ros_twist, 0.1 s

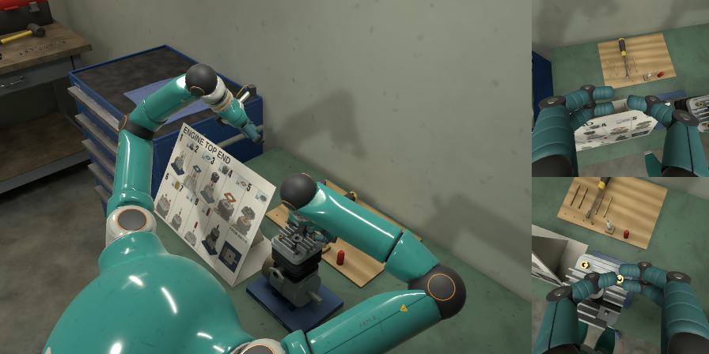R 430 -20 235, 46 18 -87, 40 -92 3, 3, tips 0 -12 130, 12 6 130, -12 9 131. L 476 252 347, 56 -13 -82, -24 -97 -1, 15, tips 0 17 129, 12 -16 131, -12 -16 130. Base. Camera -200 -573 1017, 52 61 -60, 76 -65 0

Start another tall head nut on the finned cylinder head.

right_twist: {linear: {x: 0.000, y: 0.001, z: -0.012}, angular: {x: 0.00, y: 0.00, z: 0.00}}
right_gripper: {position: 0.000}
right_thumb: {thumb_x: 0.000, thumb_y: 0.000, thumb_z: 0.000}
right_index: {index_x: 0.000, index_y: 0.000, index_z: 0.000}
right_middle: {middle_x: 0.000, middle_y: 0.000, middle_z: 0.000}
left_twist: {linear: {x: 0.000, y: 0.000, z: 0.000}, angular: {x: 0.00, y: 0.00, z: 0.00}}
left_gripper: {position: 0.015}
left_thumb: {thumb_x: 0.000, thumb_y: 0.000, thumb_z: 0.000}
left_index: {index_x: 0.000, index_y: 0.000, index_z: 0.000}
left_middle: {middle_x: 0.000, middle_y: 0.000, middle_z: 0.000}
cmd_vel: {linear: {x: 0.000, y: 0.000}, angular: {z: 0.00}}
